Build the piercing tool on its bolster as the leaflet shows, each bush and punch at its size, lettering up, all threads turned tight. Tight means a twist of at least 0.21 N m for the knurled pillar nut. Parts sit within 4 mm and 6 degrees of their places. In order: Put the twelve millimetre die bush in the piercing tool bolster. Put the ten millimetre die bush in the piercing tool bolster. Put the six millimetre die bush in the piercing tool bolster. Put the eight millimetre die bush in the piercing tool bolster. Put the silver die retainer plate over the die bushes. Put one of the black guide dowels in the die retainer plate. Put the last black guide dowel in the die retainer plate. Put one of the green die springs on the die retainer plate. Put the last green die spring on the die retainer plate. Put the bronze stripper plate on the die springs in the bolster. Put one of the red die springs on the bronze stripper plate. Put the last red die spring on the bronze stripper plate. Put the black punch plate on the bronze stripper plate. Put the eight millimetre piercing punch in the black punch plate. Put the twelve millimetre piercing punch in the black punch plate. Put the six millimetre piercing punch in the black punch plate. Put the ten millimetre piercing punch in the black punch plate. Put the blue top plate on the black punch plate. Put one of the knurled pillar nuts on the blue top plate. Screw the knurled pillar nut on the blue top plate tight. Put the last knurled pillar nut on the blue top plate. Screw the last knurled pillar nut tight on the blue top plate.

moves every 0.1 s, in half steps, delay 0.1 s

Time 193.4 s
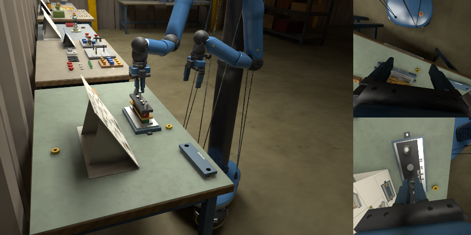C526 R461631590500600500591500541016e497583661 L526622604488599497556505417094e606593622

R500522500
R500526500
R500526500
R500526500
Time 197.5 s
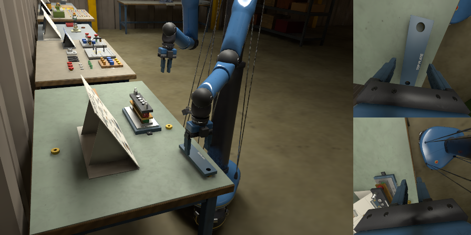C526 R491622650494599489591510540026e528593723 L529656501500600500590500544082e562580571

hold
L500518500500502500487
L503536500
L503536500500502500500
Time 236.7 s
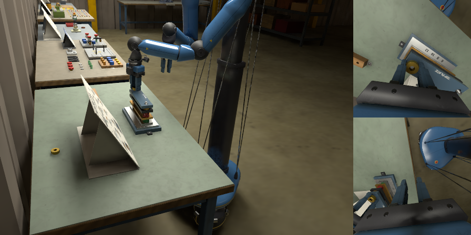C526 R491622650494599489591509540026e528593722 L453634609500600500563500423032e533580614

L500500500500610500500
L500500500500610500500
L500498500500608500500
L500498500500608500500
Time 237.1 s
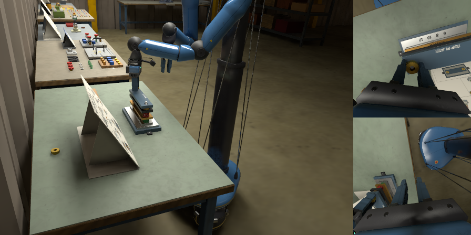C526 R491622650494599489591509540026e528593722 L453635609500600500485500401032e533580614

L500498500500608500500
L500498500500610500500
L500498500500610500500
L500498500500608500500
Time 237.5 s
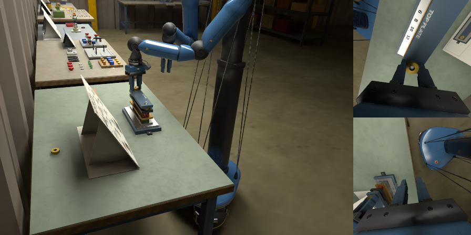C526 R491622650494599489591509540026e528593722 L453635609500600500417500445032e533580614

L500498500500608500500
L500498500500608500500
L500498500500608500500
L500498500500610500500
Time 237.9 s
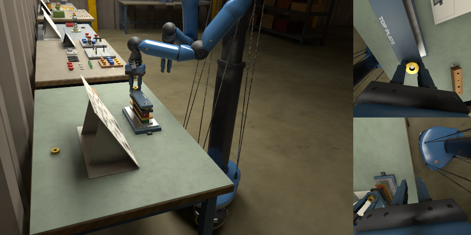C526 R491622650494599489591509540026e528593722 L453635609500600500403500524032e533580614

L500498500500610500500
L500498500500606500500
L500498500500590500500
L500498500500568500500
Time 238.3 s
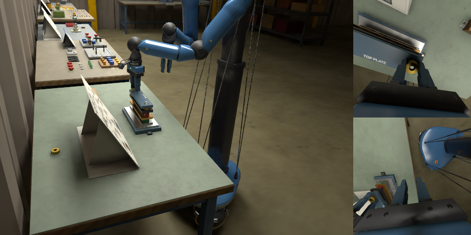C526 R491622650494599489591509540026e528593722 L453635609500600500451500587032e533580614

L500498500500538500500
hold
hold
L500498500500500500510
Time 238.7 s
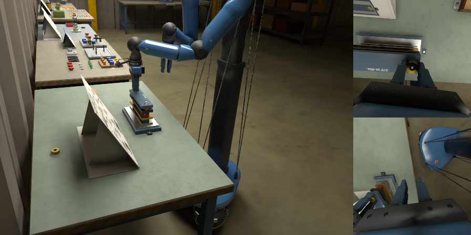C526 R491622650494599489591509540026e528593722 L453635609500600500473500596032e533580614

hold
hold
hold
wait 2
L503500500500492500500
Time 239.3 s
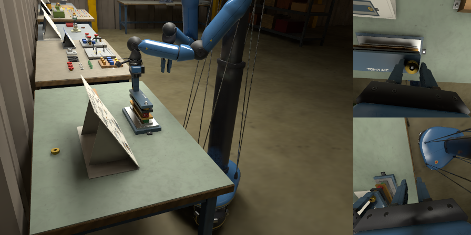C526 R491622650494599489591509540026e528593722 L453634609500600500473500596042e533580614

L503500500500454500500
L500500500500414500500
L500500500500398500500
L500498500500394500500
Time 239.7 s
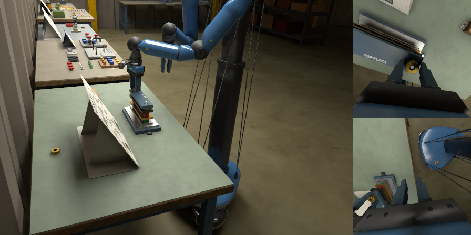C526 R491622650494599489591509540026e528593722 L453634609500600500434500575042e533580614

L500498500500392500500
L500500500500390500500
L500500500500390500500
L501500501500392500500
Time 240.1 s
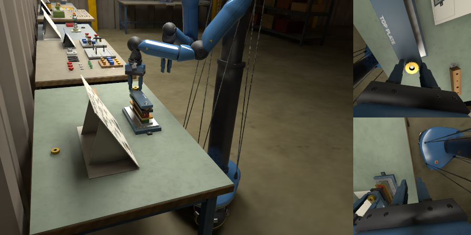C526 R491622650494599489591509540026e528593722 L453634609500600500400500502042e533580614

L501500501500392500500
L500500500500392500500
L500498500500392500500
L500498500500392500500
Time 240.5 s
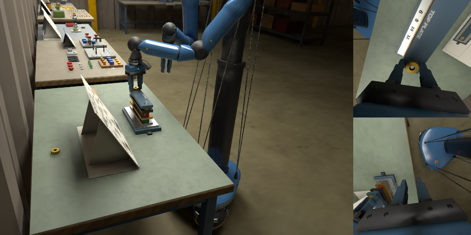C526 R491622650494599489591509540026e528593722 L453635609500600500431500427042e533580614

L500500500500390500500
L500500500500390500500
L500500500500392500500
L500500500501392501500
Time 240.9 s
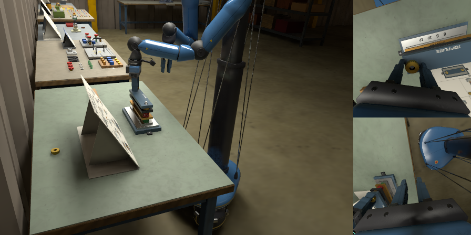C526 R491622650494599489591509540026e528593722 L453634609500600500508500400042e533580614

L500498500501392501500
L501498499501392499500
L500500500501392499500
L500500500500390500500
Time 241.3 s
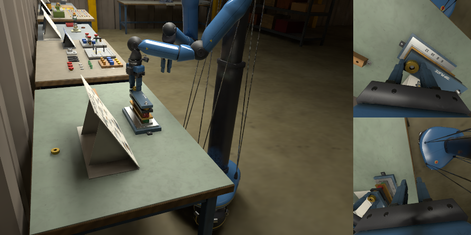C526 R491622650494599489591509540026e528593722 L453634609500600500579500439042e533580614

L501500501500392500500
L501500501500398500500
L500500500500424500500
L500502500500452500500
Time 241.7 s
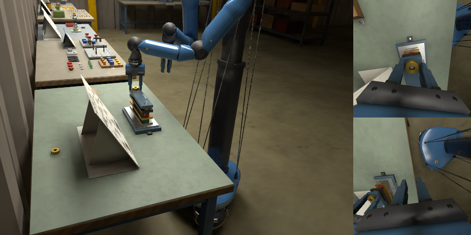C526 R491622650494599489591509540026e528593722 L453635609500600500599500512042e533580614

L500502500500476500500
hold
hold
L500498500500502500460
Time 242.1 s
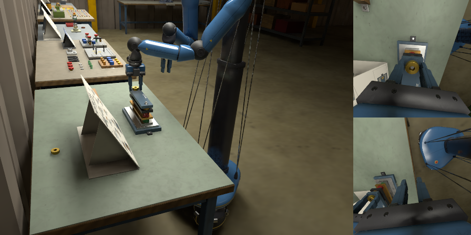C526 R491622650494599489591509540026e528593722 L453635609500600500596500528042e533580614

L500498500500502500460
L500500500500500500460
hold
L500500500500500500465
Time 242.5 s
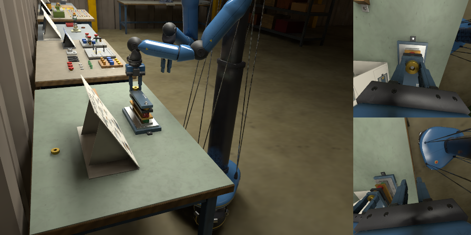C526 R491622650494599489591509540026e528593722 L453635609500600500596500527032e533580614

L500498500
L500498500499506501500
L500498500499530501500
L500498500501560501500
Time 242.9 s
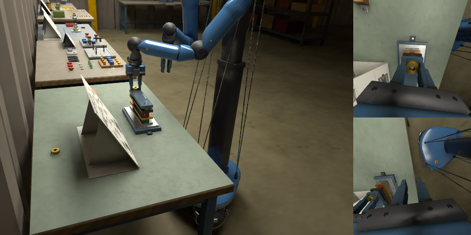C526 R491622650494599489591509540026e528593722 L453635609500600500597500522032e533580614

L500498500501586501500
L500498500500602500500
L500498500500608500500
L500498500500608500500
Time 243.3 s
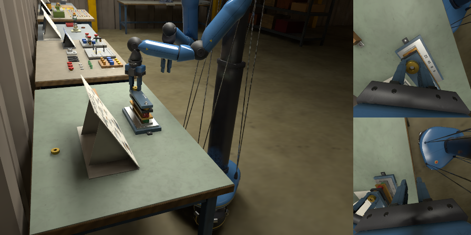C526 R491622650494599489591509540026e528593722 L453635609500600500590500456032e533580614

L500498500500608500500
L500498500500608500500
L500498500500610500500
L500498500500610500500
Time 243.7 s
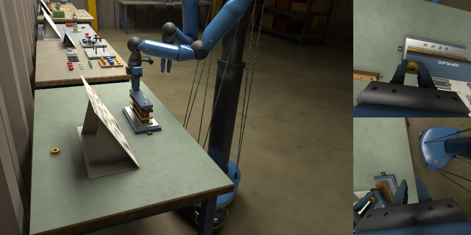C526 R491622650494599489591509540026e528593722 L453635609500600500528500404032e533580614

L500498500500608500500
L500498500500606500500
L500498500501594501500
L500498500501574501500
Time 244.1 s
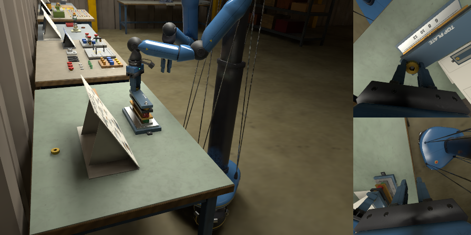C526 R491622650494599489591509540026e528593722 L453635609500600500450500414032e533580614

L500498500500542500500
L500498500500514500500
hold
hold
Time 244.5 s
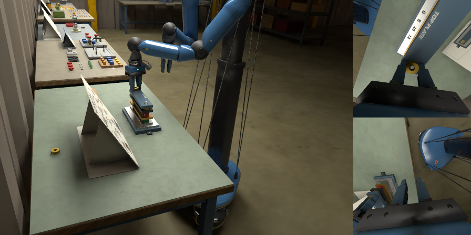C526 R491622650494599489591509540026e528593722 L453635609500600500429500430032e533580614

L500498500500540500500
L500498500500582500500
L500498500500598500500
L500498500499604501500
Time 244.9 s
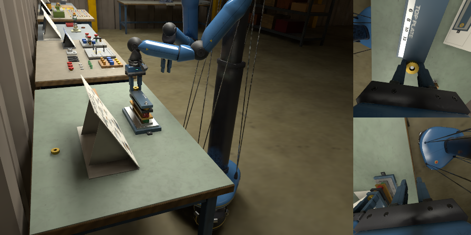C526 R491622650494599489591509540026e528593722 L453635609500600500407500463032e533580614

L500498500499602501500
L500496500500592500500
L500496500500554500500
L500496500500518500500
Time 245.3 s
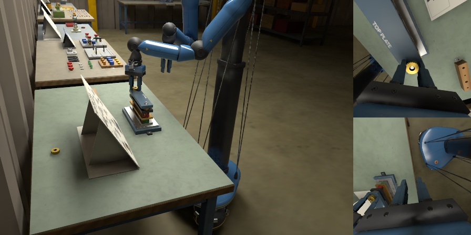C526 R491622650494599489591509540026e528593722 L453635609500600500405500532032e533580614

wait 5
L500494500
hold
hold
L500494500500542500500
L500494500499578501500
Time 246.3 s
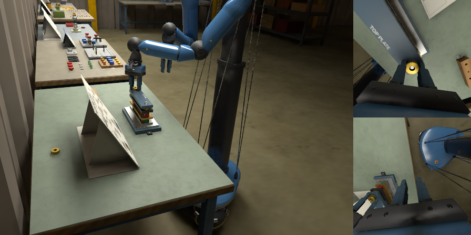C526 R491622650494599489591509540026e528593722 L453635609500600500408500540032e533580614

L500494500499556501500
L500494500500520500500
hold
hold
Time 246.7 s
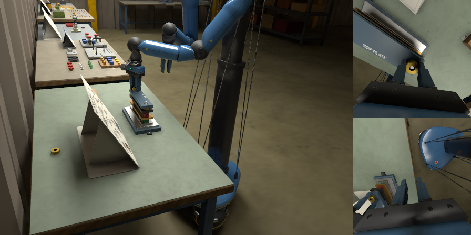C526 R491622650494599489591509540026e528593722 L453635609500600500427500568032e533580614

L500494500500542500500
L500494500500578500500
L500494500500556500500
hold
